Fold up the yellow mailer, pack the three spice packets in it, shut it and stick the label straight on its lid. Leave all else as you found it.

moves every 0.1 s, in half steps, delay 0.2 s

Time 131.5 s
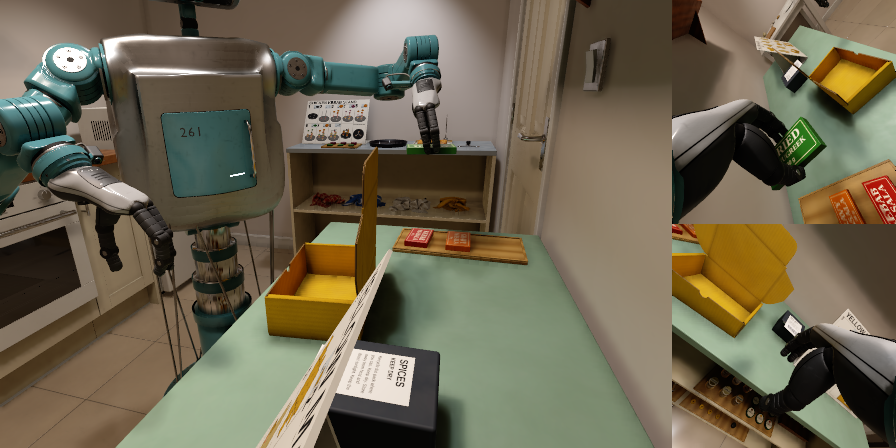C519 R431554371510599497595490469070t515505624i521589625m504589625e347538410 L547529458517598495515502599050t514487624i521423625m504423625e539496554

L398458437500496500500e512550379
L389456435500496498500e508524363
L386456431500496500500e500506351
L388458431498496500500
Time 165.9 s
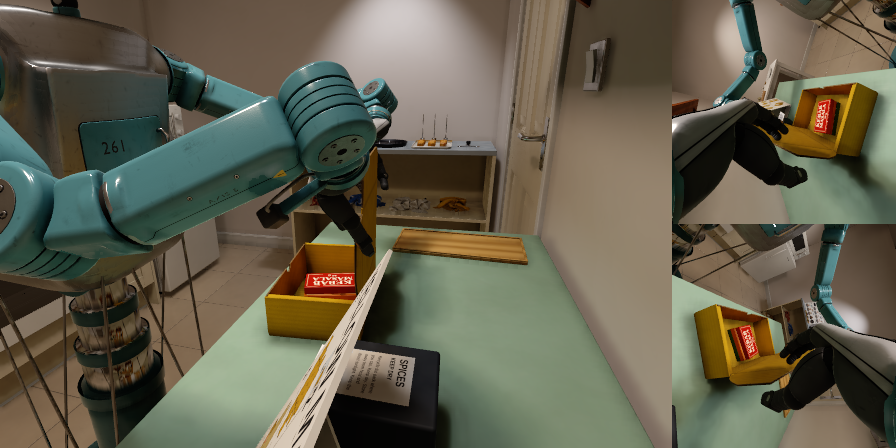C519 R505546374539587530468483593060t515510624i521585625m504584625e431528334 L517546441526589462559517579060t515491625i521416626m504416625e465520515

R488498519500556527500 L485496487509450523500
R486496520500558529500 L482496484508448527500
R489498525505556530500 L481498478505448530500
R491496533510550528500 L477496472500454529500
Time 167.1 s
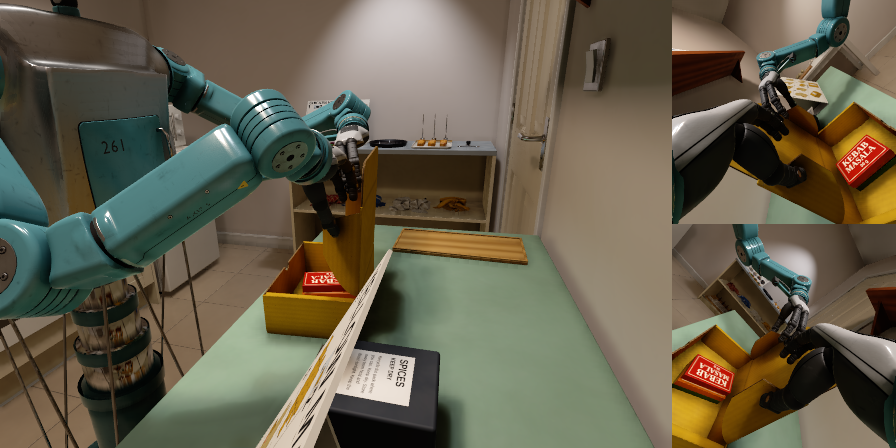C519 R500544393528589537524456587062t516508625i521585625m504585625e421541339 L506544425511588455511544589060t515492624i521417626m504417625e459528518

R497498478504492491500 L507498521494508493500t501497500
R492496438509476477500t500505500 L517496560484524483500t501496500
R489480425503464469500 L520480571486536472500
R492454446485460469500t499502499 L511454549500540465500t500497500
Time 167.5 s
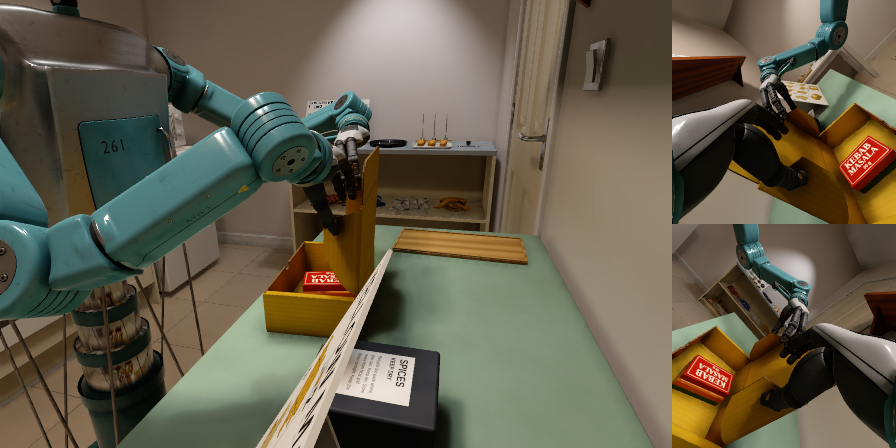C519 R500543391529587539521454587059t516510625i521585625m504584625e421541338 L507543426512587452515546588063t515494624i521416625m504416625e459529518

R494452475478470476500t499497499 L503452524511530469500t500499500
R498474490487486489500t499496500 L502474510509514484500t499500500
R500494498495496497500 L501494504
Rt500498500
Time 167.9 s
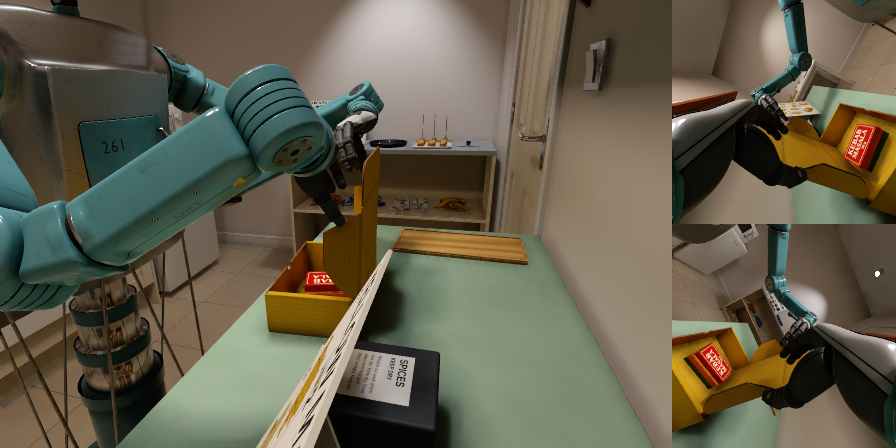C519 R498536380537583542489459590056t516513624i521585625m504584625e423535333 L510536436518583447545541579060t516490624i521416625m504416625e461525519

Rt500499500
hold
hold
R500498500
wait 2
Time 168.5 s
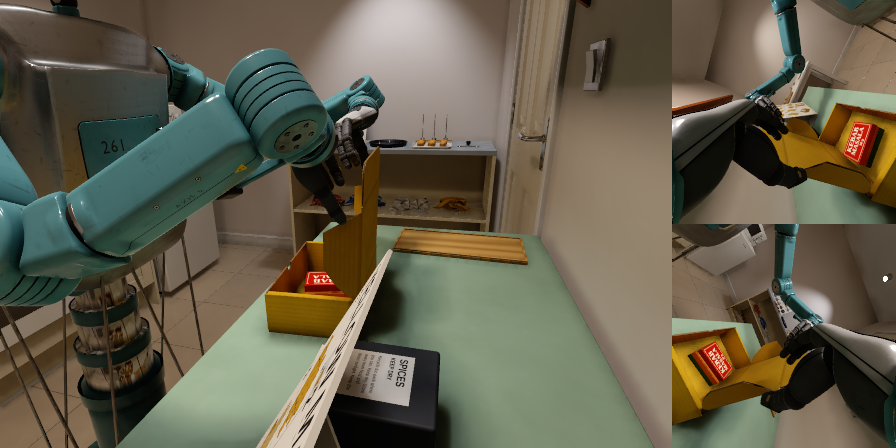C519 R498535380537583541487461591060t515509624i521585625m504584625e424534333 L510535437518583447547540579060t515490624i521416625m504416625e461524519

hold
R481510508497504505500t500506500i500494500m500495500 L501490506498484517500t500494500i500506500m500505500
R462520515492508510500t500511500i500488500m500489500 L503482514495468534500t500488500i500511500m500511500
R454524516489510513500t500512500i500488500m500488500 L504478518495462540500t500488500i500512500m500512500
R456524516490510512500t500511500i500489500m500489500 L503478516495460542500t500490500i500512500m500512500
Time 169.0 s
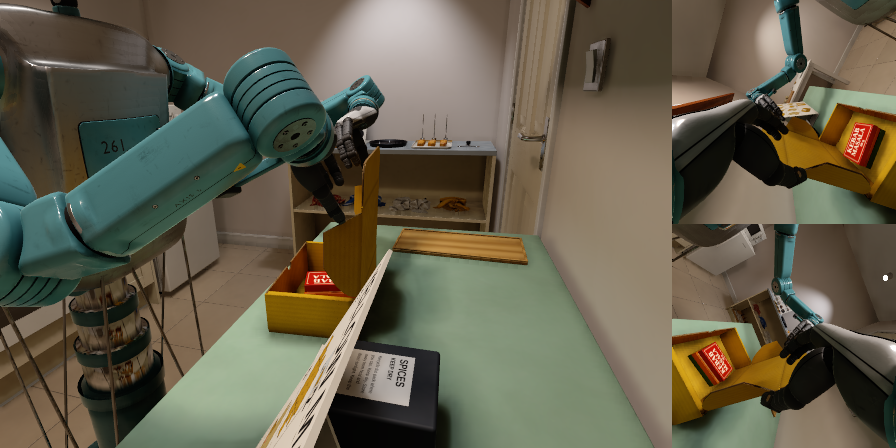C519 R497536381537584540489461592058t515510624i521583625m504583625e423535332 L510535437517584448542542581057t515489624i521417625m504417625e461524520

R460528515490510512500t500508500i500495500m500495500 L507480513495460542500t500491500m500510500
R464530514490510512500t500502500i500496500m500496500 L507480513493460543500t500496500i500506500m500505500
R472536512490510510500t500499500i500499500m501500500 L508480508493460541500t500497500i500504500m500503500e488486529
R477544509490508510500t500505499i500496500m500498500 L509480504493460541500m500501500
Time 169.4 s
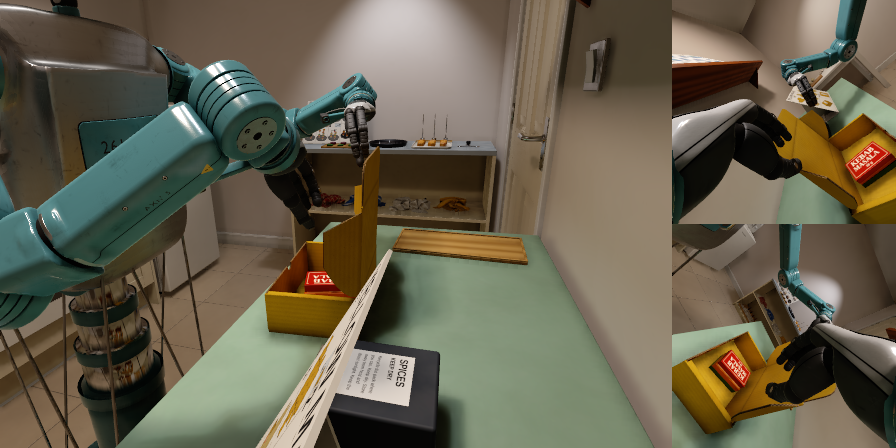C519 R487542384532590531499468595030t515524624i521569625m504569625e416539330 L511530441506585448503552585028t515475624i521432626m504432625e457524526

R483548508492508510500t500502500i500499500m500499500 L512480497495460542500t501491498i500506498m500504499
R487550507492508510500t500504499i500498499 L515480493495460542500t500499500i500501500m500501500
R489550507492508510500t500499500i500501500 L518478488494458544500t500494498i500504499m500502499
R490550508492508510500 L517478486492456547500t499502501i500497501m500499501
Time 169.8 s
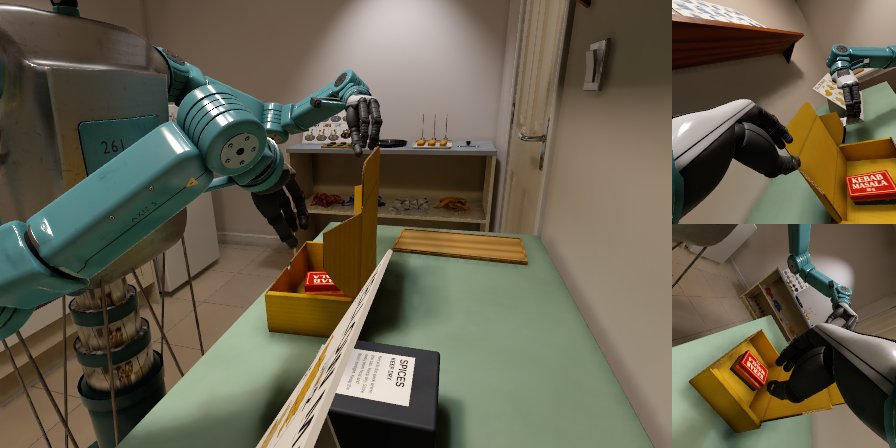C519 R482551385526594522508475597025t515527624i521566625m504567625e412542330 L512526442496583445462550578020t515471624i521437625m504436625e456520531

R490550508492508510500 L516480482492456547500
R491550506492508510500 L516484478494458544500t500503501
R493544504493506508500 L515490476495460540500
R495540503495504505500 L511494475494462538500
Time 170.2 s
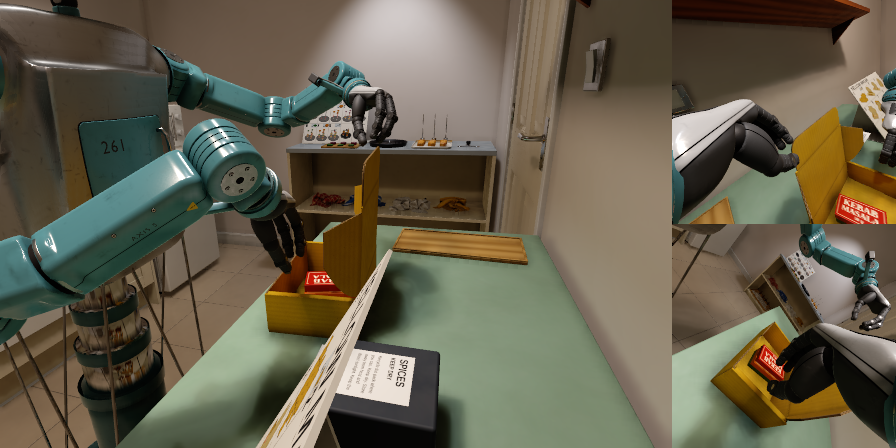C519 R480561387520597515515482597026t515527624i521567625m504567625e409545331 L515521438487577438426534558019t515470624i521437625m504436625e457516532

R497536503 L508500474494464538500
R498532500 L506506470496466536500
R500530500500502500500 L501518467498476527500
R500530500 L497526468498486519500
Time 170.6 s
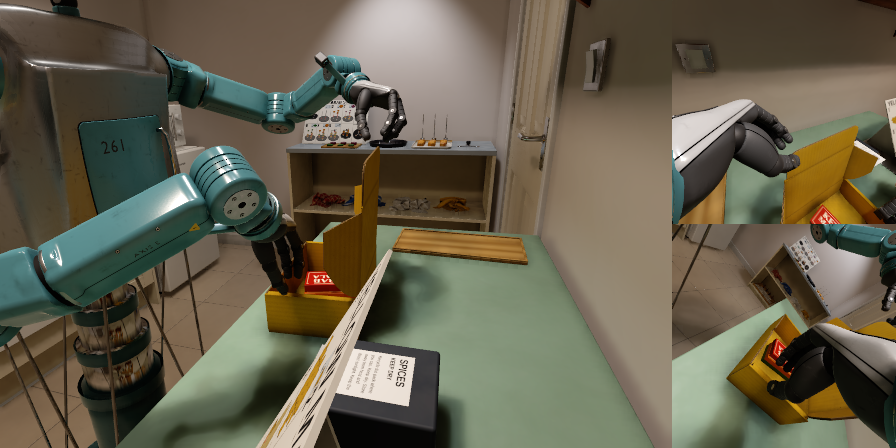C519 R478570387516598511519486597026t515526624i521567625m504567625e407547332 L518520433483570431407511534020t515471624i521436626m504436626e461514529

R500530500 L495534468501494512500
R500526500 L493534471502498508500
R500516500 L496522482
L499508494500500502500
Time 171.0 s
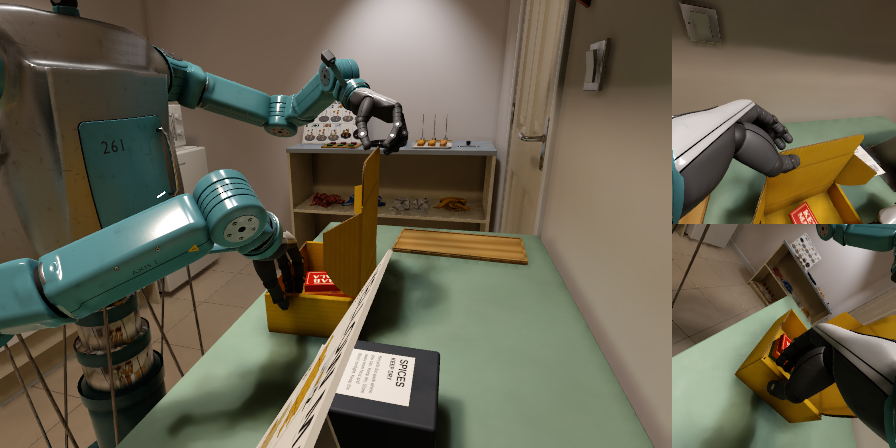C519 R478577387516598511520486597026t515526624i521567625m504567625e405548333 L517524426481567428403496522020t515471624i521436626m504436626e463516523

hold
hold
Rt500502500i500498500m500498500 Lt500497500i500503500m500504500
Rt500504500i500495500m500495500 L500502498t500495500i500506500m500506500
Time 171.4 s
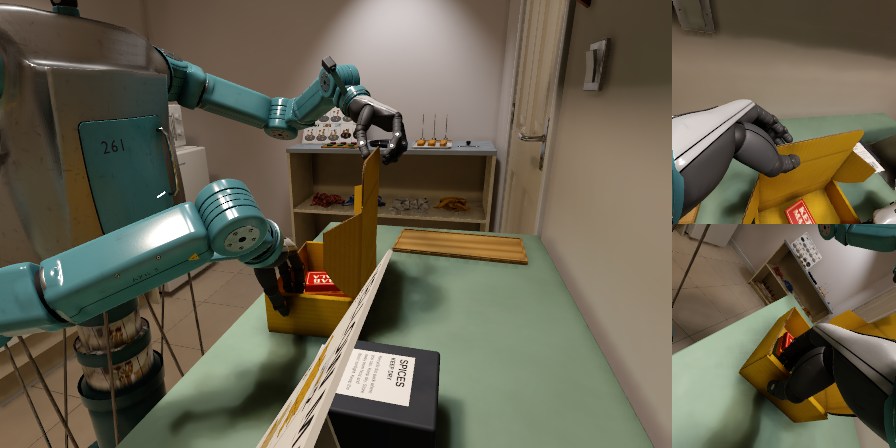C519 R478579388516598511520486597026t515526624i521567625m504567625e404549333 L517527423480567428403494522020t515471624i521436626m504436626e464517521

Lt500495500m500506500
R500502498t500503500i500495500m500495500 Lt500496500i500506500m500506500
Rt500503500i500495500m500495500 Lt500496500i500506500m500506500
Ri500495500m500495500 L500502500t500496500i500506499m500506499
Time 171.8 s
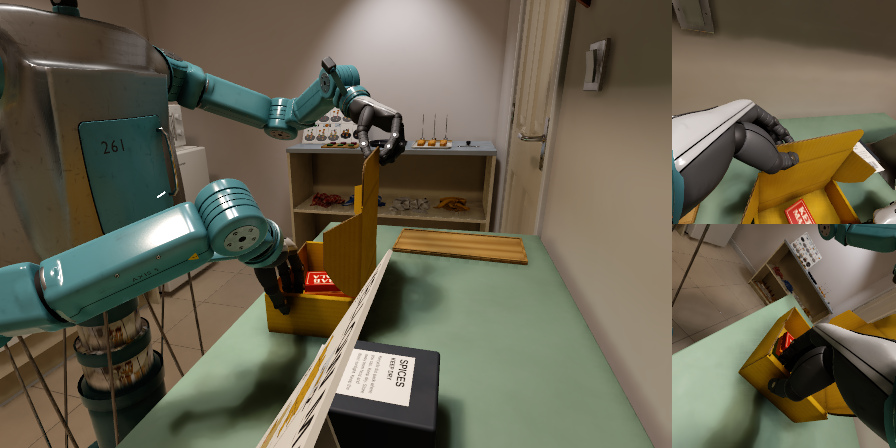C519 R478579387517598511520486597018t515530624i521562625m504563625e404549333 L517528423480567428403494522010t515466624i521441626m504442626e464517521

Rt500503500i500495500m500495500 Lt500496500i500506499m500505499
Rt500503500i500495500m500495500 L500502500499500494500i500504500m500501500
Rt499504500i500495500m500495500 L492504502494500475500t500494498i500503499m500502499
Rt499500500i500498499m500499499 L482506504490500453500t501487495i499507496m500504497
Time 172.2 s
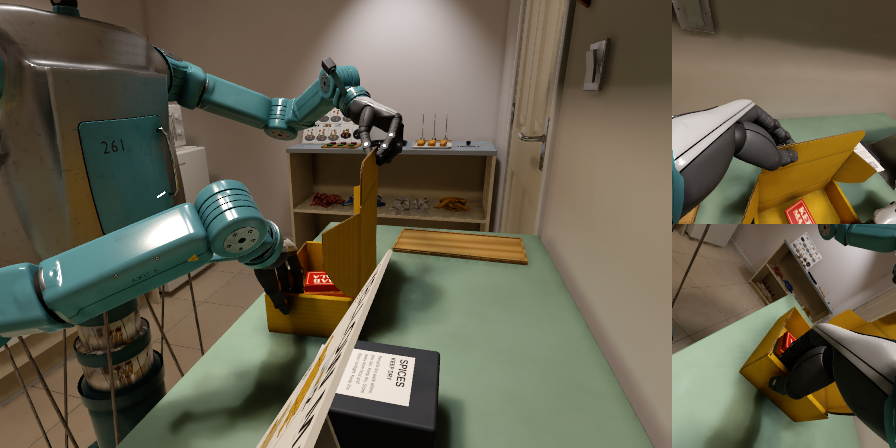C519 R478579387517598511520486597009t516533624i521557626m504557625e404549333 L517528423480567428403495522001t515463625i521448625m504447626e464518521

Rt500507498i499495498m500498498 L475508506487500439500t501482492i499511494m500506496
Rt502514495i499491496m500496497 L473510506486500436500t501484493m500505497
Rt502517494i499488495m501494497 L473512506486500436500t500485494i499514494m501505498
L472514504486502438500i498515494
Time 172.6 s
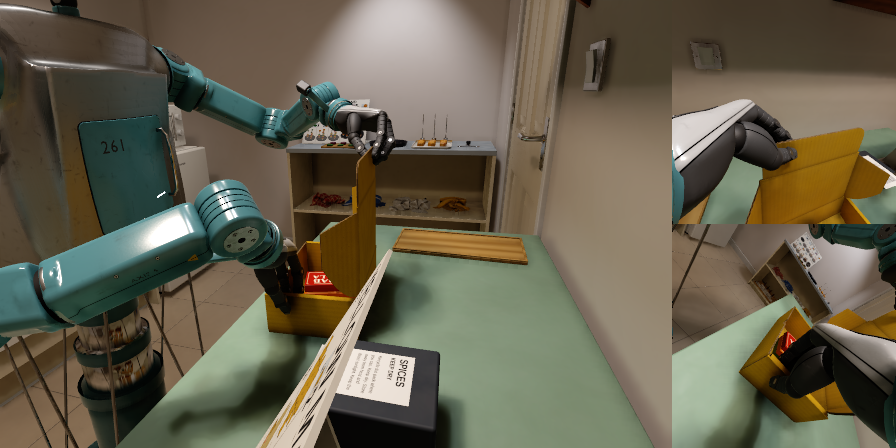C519 R478579387517598511520486597007t515534624i521555626m504556625e404549333 L514528424504564423407530521000t517460623i522446625m504449624e457524527

Rt502516494i499488495m500493497 L472520504487502441500t498486495
L472526502487500443500
L474534504487500443500
L476546503487500443500
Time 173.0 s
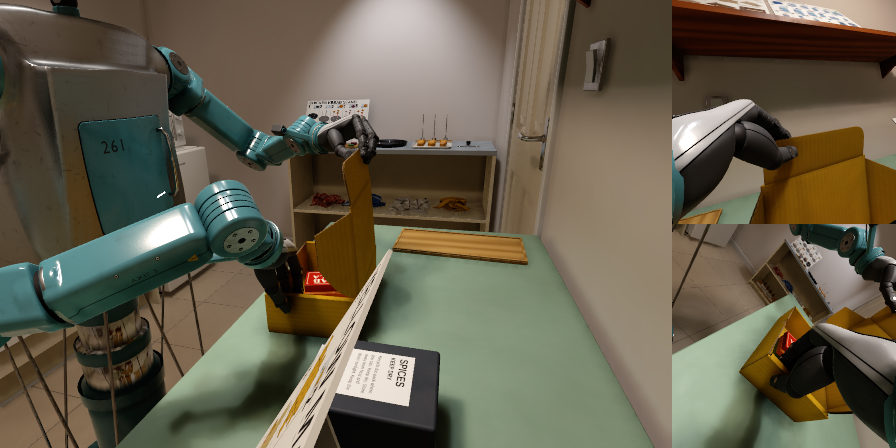C519 R478579387517598511520486597005t515535624i521554625m504555625e404549333 L509529425528548417430569516000t518459623i522444626m505450624e443539528

R502500500 L482558502489498443500t496488495i498517493
L488570501489498441500t498488495i498516494
L498576498489498443500m500508496
L505572497490500447500
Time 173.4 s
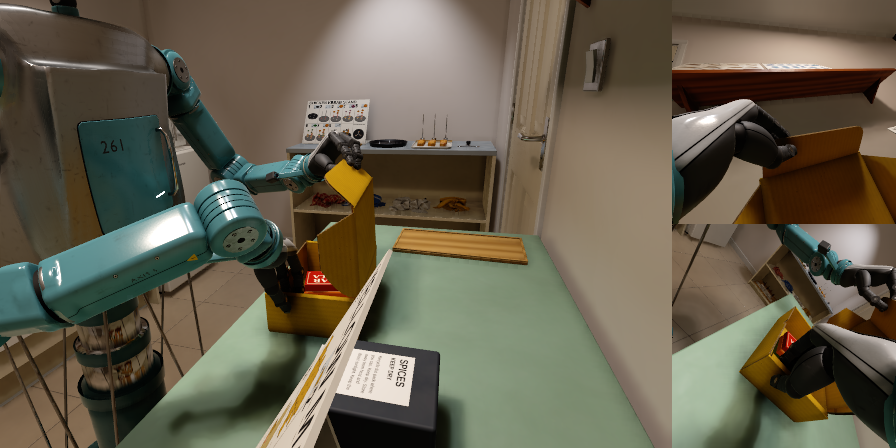C519 R478579387517598511520486597005t515535623i520554625m503555625e404549333 L505535426544523413465593508000t518457623i521444626m505446626e426553519

L505548497493500469500t501486494i499512495m500511495
L503524497498500490500t503484493i500509496
hold
hold
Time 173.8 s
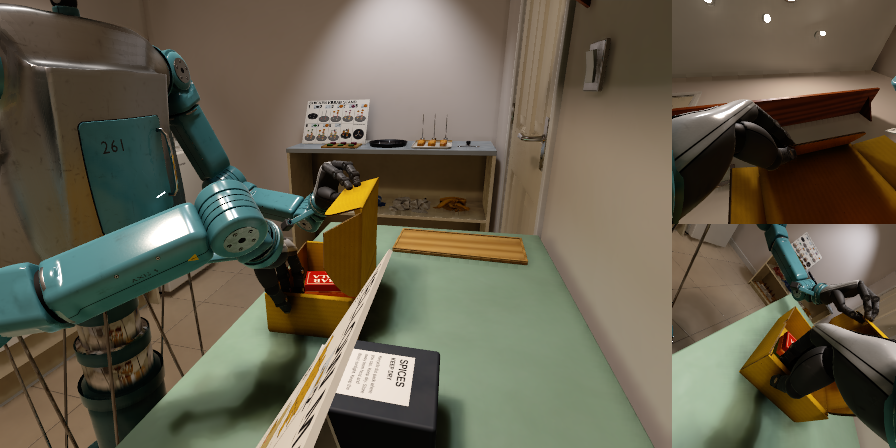C519 R478579387517598511520486597005t515535623i520554625m503555625e404549333 L505544426549502413496600500000t515460624i520447625m505443627e424559506

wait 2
Rt503525490i499482492m501491496 Lt506475488i498514494m500517492
Rt504531485i499478489m501488494 Lt507469483i498519491m500520490e515490521
Rt504532484 Lt508468482i498519491e527480537
Rt503533484i494478489 Lm501520489e530476541
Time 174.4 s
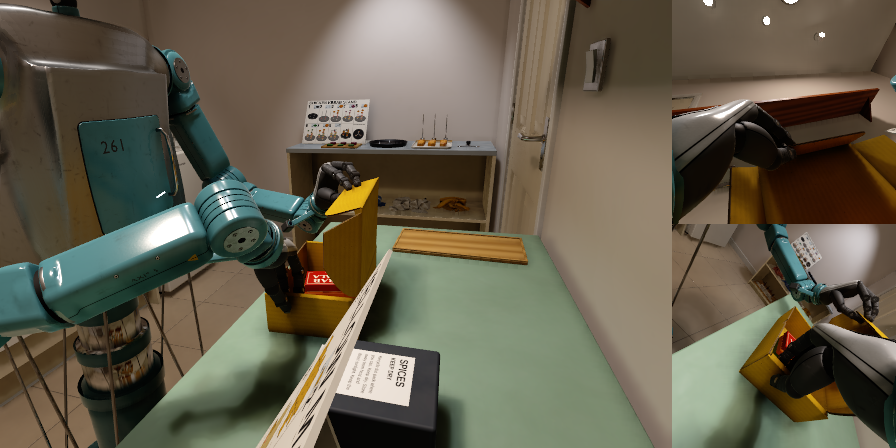C519 R478579387517598511520486597004t516535624i525554625m503555625e404549333 L505544426549501413497600500000t515459623i521447625m503442627e424559505

Le531476536
Lm498520489e532474534
Le533472529
Rt502519493i498487494m502493497 L502504502505500515500t505482492i499511496m499512495e518474537
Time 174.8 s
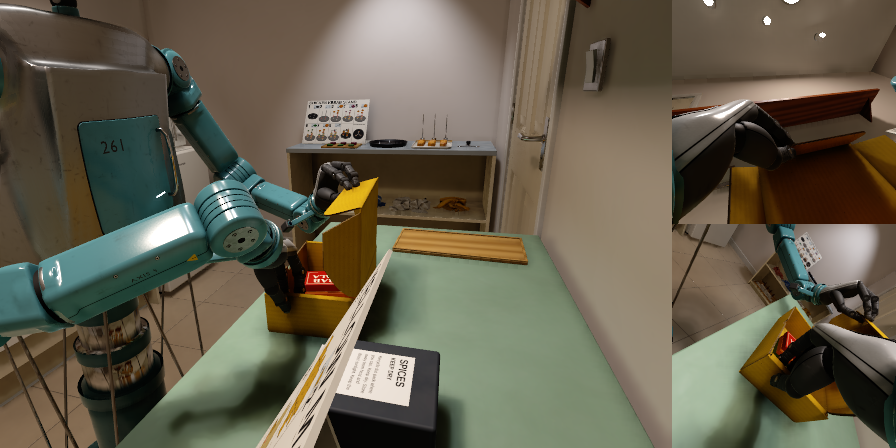C519 R478579387517598511520486597003t515536624i522554625m502554625e404549333 L505544426549501413497600500000t515459623i521447625m506443627e430555513

Rt500502500i500499500m500499500 L500488502511500541500t500498500i500501500m500501500
Rt500499500i500501500m500501500 L498474500516500562500t500501500i500499500m501499500
Rt500499500i500501500m499502500 L496464501518500570500t500501500i500499500m501499500
Rt500499499i500502499m500502499 L498462498518500570500t500501499i500498499m501498499
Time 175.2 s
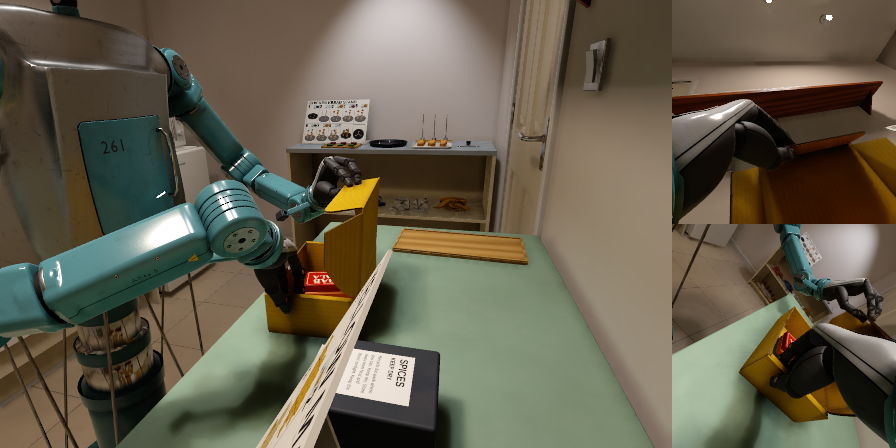C519 R478579387517598511520486597006t515534624i523555626m502555625e404549333 L505542426548514413479598504002t515460624i521446626m505442627e433550520

Rt500498499i500502499m500502499 L499462496515502568500t500502499i500498499m500498499
R498484498t500493500i500510500m500509500 L501464514513502561500t500509500i500491499m500493499
R491448498500500502500t500488500i499515500m501514500 L503468551511500549500t500514501i500485500m499490499
R485428479505506511500t500486501i499516501m501516501 L505474577511500541500t500518501i500483500m499486499
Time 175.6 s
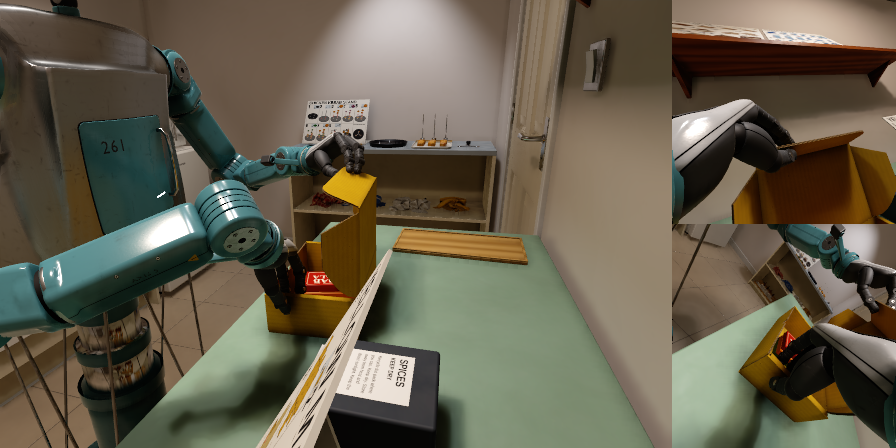C519 R478579387516598511520486597011t515532623i523557625m502558625e404549333 L504535426532544416435574515006t515462623i521443625m506439626e426553520

R478440439512518526500t500492500i499510500m501510500e493480469 L508480580510506535500t500512501m498490500
R479460406519526539500t500497500m501505500 L517488568511516530500m499495500e540424577
R484470401522530542500 L531502557512528526500t500503500m499499500e549428555
R499470414522530542500 L541512548511538522500e558444522
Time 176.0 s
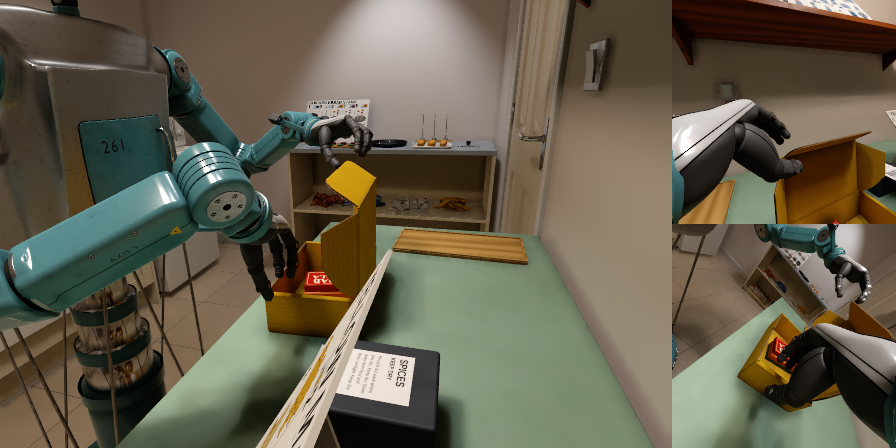C519 R474566379506599515530484594041t515519624i522574626m503575625e404545328 L505530441514558420417551522040t515480624i521426625m505425626e429547529

R538464442526530543500 L549516546509544523500
R579456466532532542500 L550520542509546523500
R599454484534534542500 L549530528509546521500
R599458492531532538500 L546538512508544519500
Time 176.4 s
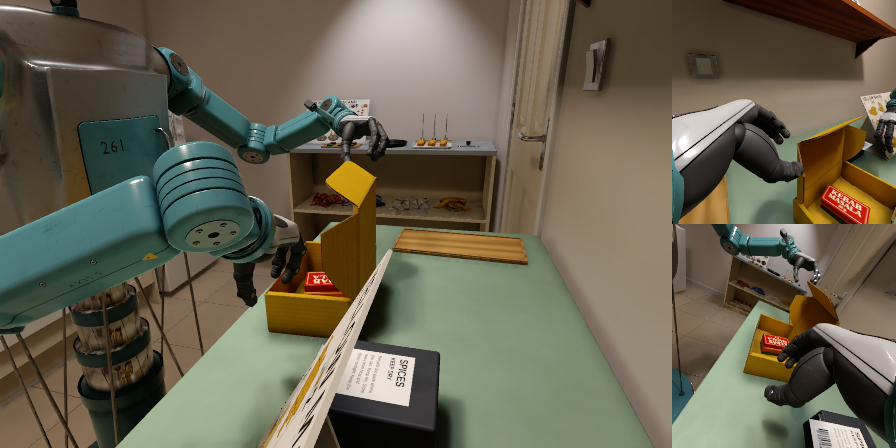C519 R477559364481592535556481581042t515519624i522575625m504575625e406540323 L512533452482564425420534549042t515482624i521425625m504425625e441535534

R581466496525526529500 L539538500508536517500
R563476496519520522500 L532536495509526512500
R552480497516518519500 L527536494508522510500
R551480497514516517500 L525534494507520511500
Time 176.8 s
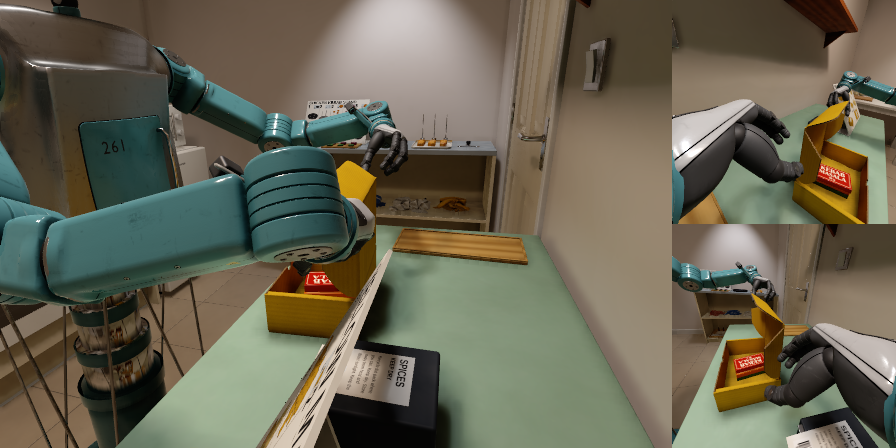C519 R495550363469574559576482563042t515519624i522575625m504575625e424532329 L520541454453563438434522572042t515482624i521425625m504425625e459528520

R534488498509512512500 L515522495506514507500
R514496499
hold
hold
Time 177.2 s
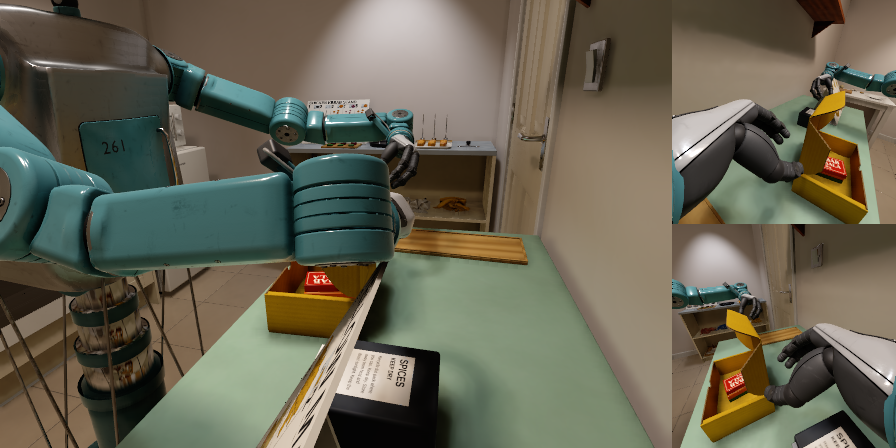C519 R504546362467565569583486554042t515519624i522575625m504575625e433524333 L524546453442562447443515581042t515482624i521425625m504425625e469518505

L502502502
hold
R501500512 L496502491498498500500
R504496544502502500500 L486504466496494499500
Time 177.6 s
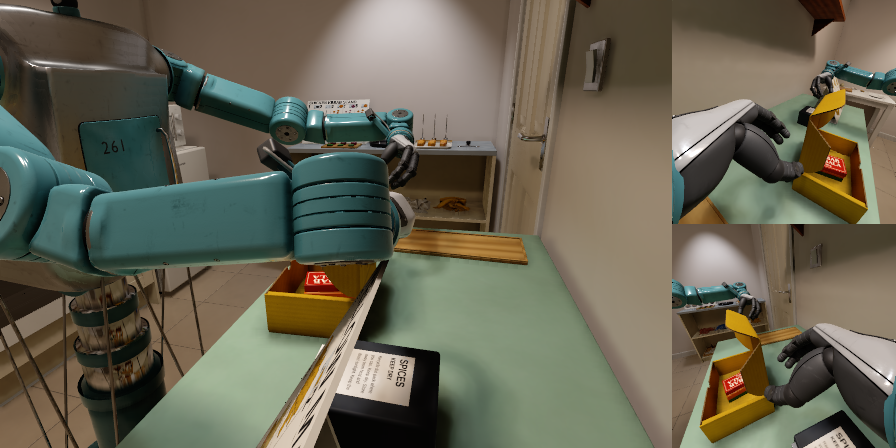C519 R504546362467565568583485554042t515519624i522575625m504575625e433524333 L524546453442562448443515581042t515482624i521425625m504425625e470518505

R507498570504506499500 L477506444495492497500
R507506578506510499500 L474504430496494499500
R504510575508514500500 L473502426496494501500
R497510568511516502500 L470502431497492503500
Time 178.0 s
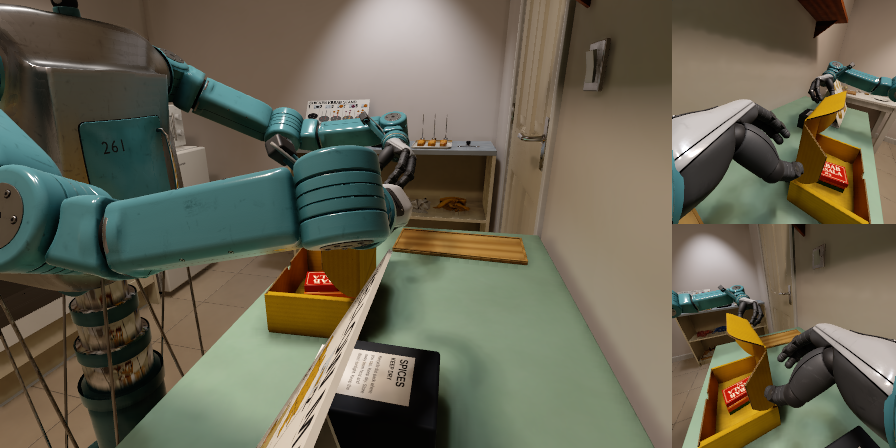C519 R505546373470564570585484551042t515519624i522575625m504575625e432528336 L521547445445562444440517578042t515482624i521425625m504425625e466524507

R484506555507514494500 L462504451495494495500
R463506537498506474500 L452508480492498475500e455540539
R449510521492500457500t500501501 L447512502490500457500
R444516515491498449500t501501501 L443516511489502449500t501498501
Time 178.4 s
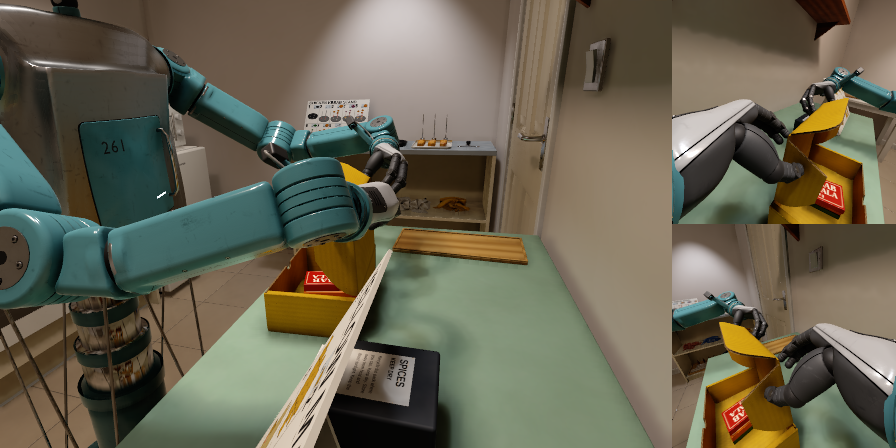C519 R504547386479562576588479542043t515517624i522575625m504575625e425539340 L514547433449562440438521575044t514483624i521425625m504425625e461532507

R447524512489496449500 L445522512487504450500
R451526509487490450500 L452526513489510449500t501498500i500500501
R454530506483484452500 L456530512495516450500
R460532503480478457500 L462532513502522452500
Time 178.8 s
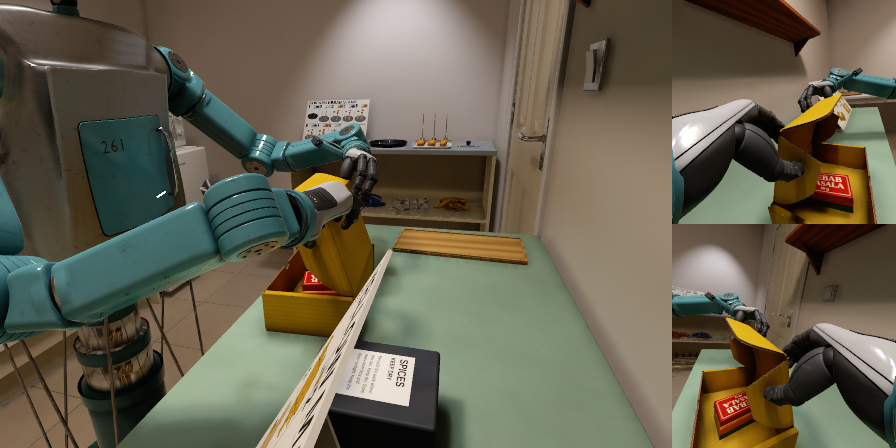C519 R493551389502571570575453546043t515518625i522576625m504575625e410549339 L503551435472571436452548573043t515482625i521424625m504425625e448541517

R464536504477472460500t500502500i499499500 L466534512506528456500
R468538505473468463500 L469538509509532457500t500498500i500503500
R473538506472468467500t499501499i499498500 L473540506511532459500
R475538508469468472500t499500499 L475540506514532460500t499500500i500504499
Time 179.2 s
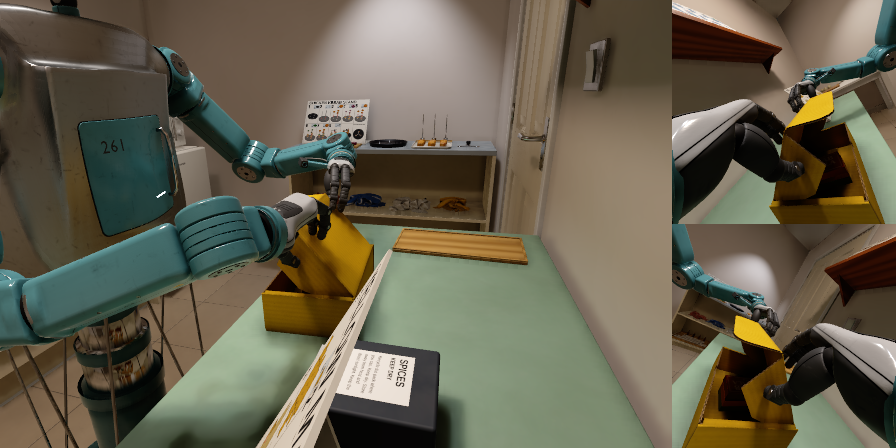C519 R485558389515579560548441565043t516518625i521577625m504575625e401553339 L496558437488579440484558580043t516482625i521423626m504425625e441545521

R481532506472474477500i500498500 L480534502515528468500
R490518502485486487500t500499500 L490520502510516481500
Ri501500500
Li501503500
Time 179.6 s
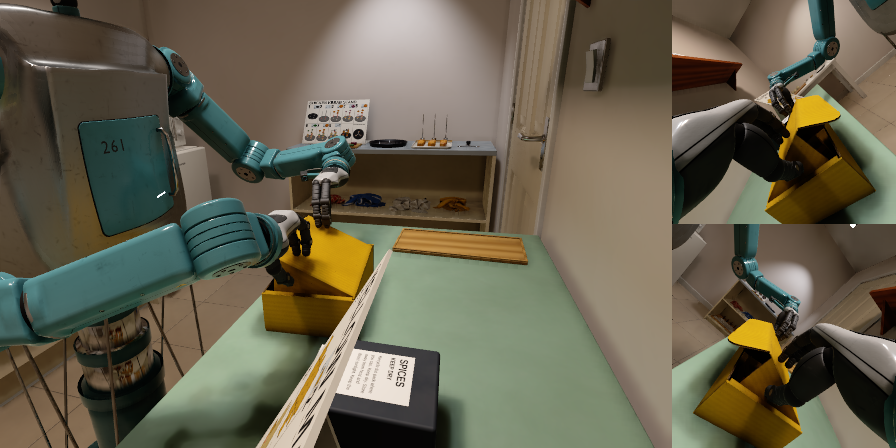C519 R481565390520586547522449583042t515519624i520575625m504575625e401552337 L491565438498586449515551585042t515481625i521424625m504425625e440545521

L500500500
R507488496502504508500 L508490500502494508500i501504500
R528464490507518521500 L528464498503480522500
R545442482512532534500 L549442497504468536500i500502499
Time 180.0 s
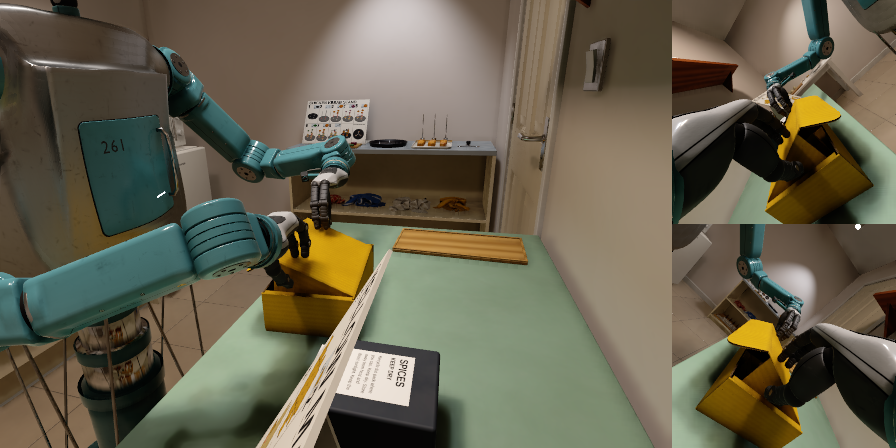C519 R481565390520586547522450584042t515518624i521575625m504575625e401552337 L491565439498586449516550585042t515481625i521425626m504425625e441545521

R551434479513538538500 L557434500505464540500
R555444482509538541500 L547438498503464540500i500499500
R567466497501542543500 L521448495500466539500i499497501
R574486512495544544500 L500458492498470537500
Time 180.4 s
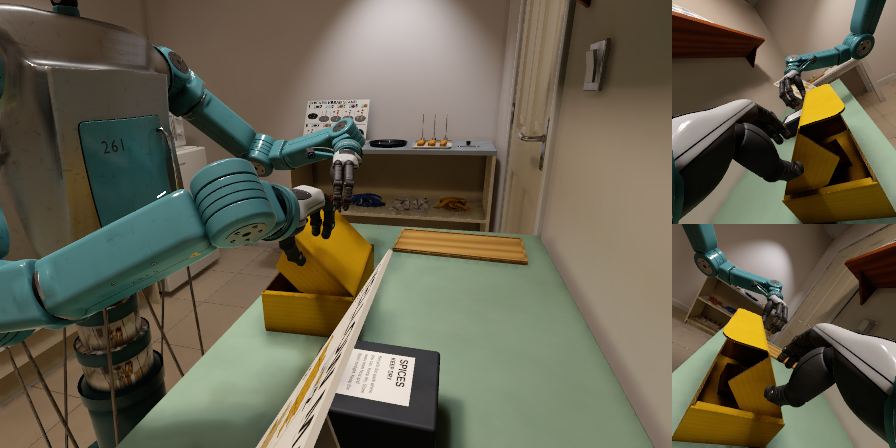C519 R489554386510586550552453572042t515518624i521575625m504575625e408549336 L501554438487586451484547587040t515481625i522428625m504425625e447541520

R578496518493546543500 L492464492496470538500
R577498516491546543500 L492466492496470538500
R577498514492546545500 L492470490496470536500
R573502515491544543500 L491476488496472536500
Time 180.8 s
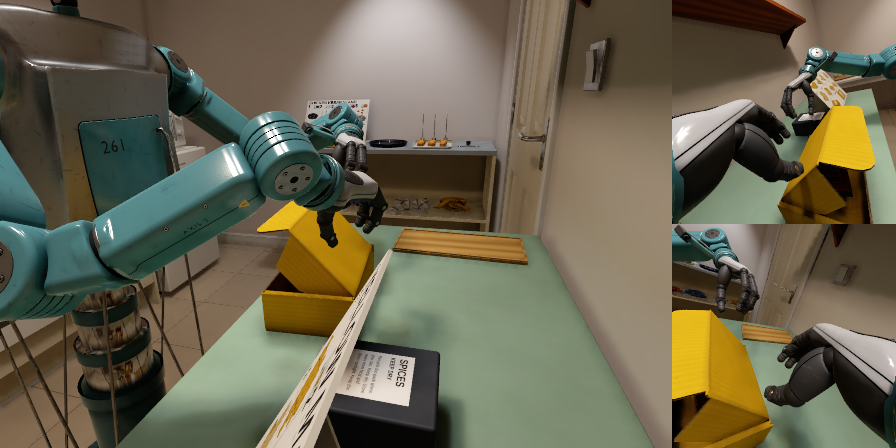C519 R505551388496588547583477551042t515518624i521575625m504575625e421541338 L501545437476580445452539579042t515481625i521425626m504425625e448538522

R566512522490540539500 L490484484496472538500
R556526533493532532500 L490490482496470538500e496496509
R539544547496520519500 L487496480496470538500
R525562558497510507500 L487500478497470540500
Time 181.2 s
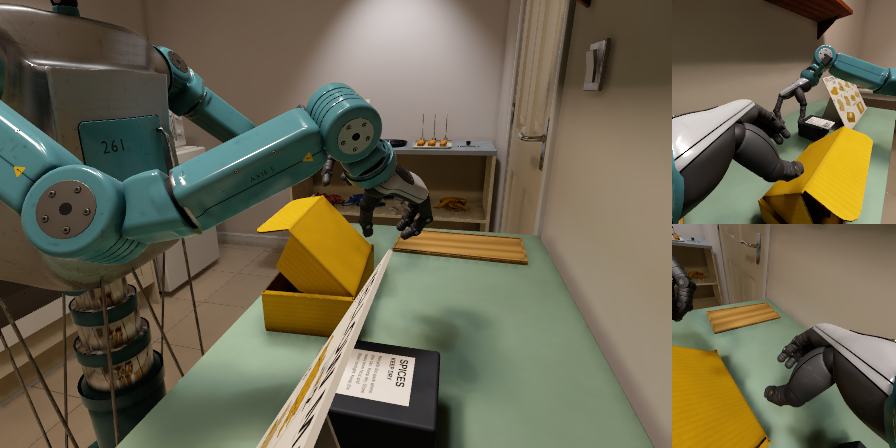C519 R519552392482588545597508524042t515518624i521575625m504575625e436531347 L499540433467571438428525565042t515481625i521425626m504425625e447538524

R517576566 L486504474497470540500
R516582570 L487506476496470538500
R515582575e513494557 L485508477496470538500
R512570563e514482546 L485506481497474531500
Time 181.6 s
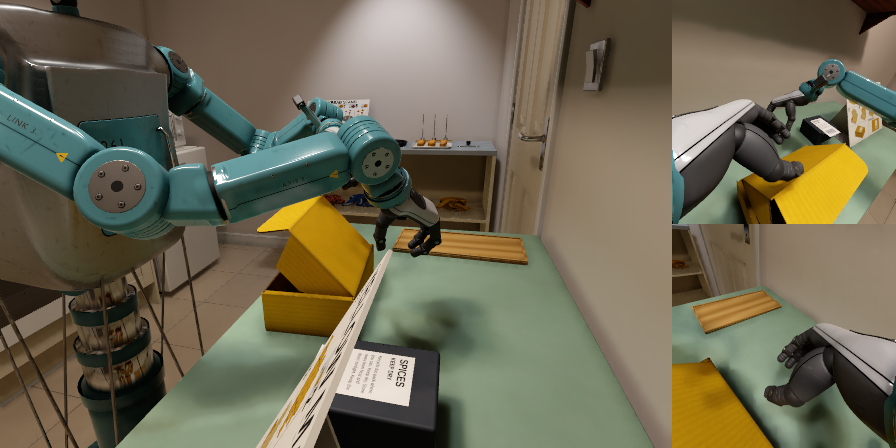C519 R524565404480587545598514517042t515518624i521575625m504576625e441528359 L496539428464560428412503547042t515481625i521425626m504425625e446538524

R505538532e512490524 L492504490498486517500
R502512508
hold
hold
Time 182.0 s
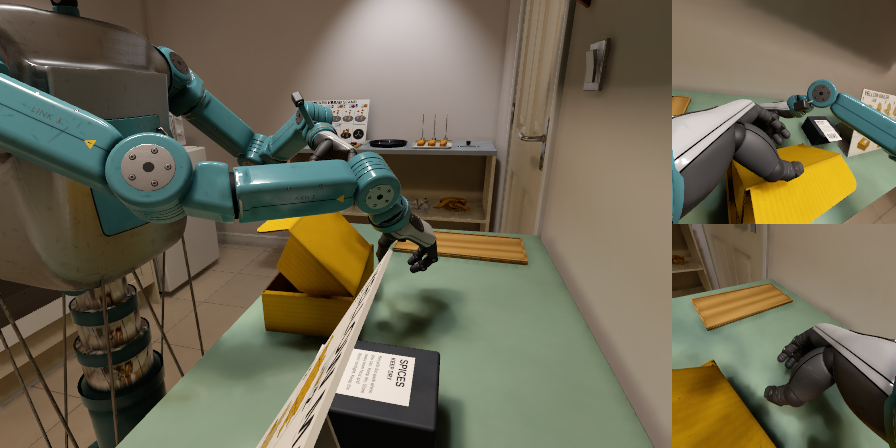C519 R526576414480587545598514517042t515518624i521575625m504576625e443525368 L494540425465552422407487534042t515481625i521425626m504425625e444541523

hold
R481516506e488520482 L471530508500500490500
R464532514e475538473 L446556516497500478500
R468526513 L446556514496500474500
L465540508496500472500
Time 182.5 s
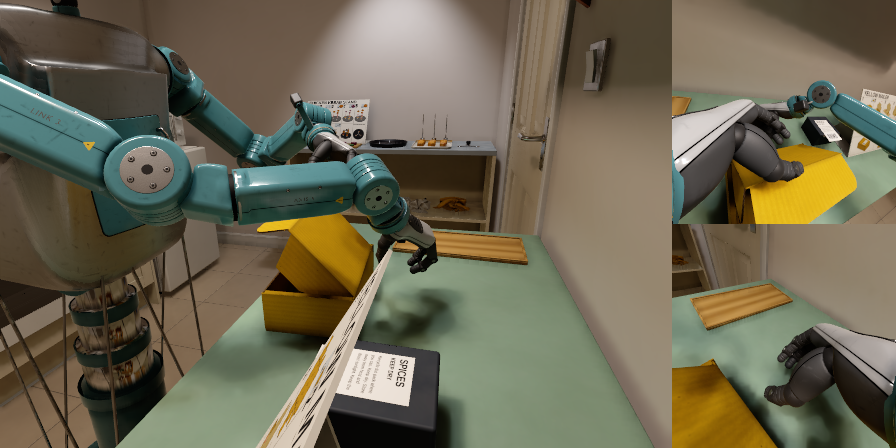C519 R525577414480587545598513517042t515518624i521575625m504576625e442527367 L492542425466552422406490534042t515481625i521425626m504425625e442542524

L480532504495500466500
L484530503491502459500
L486528503490502455500
R500500500 L490528502488502454500
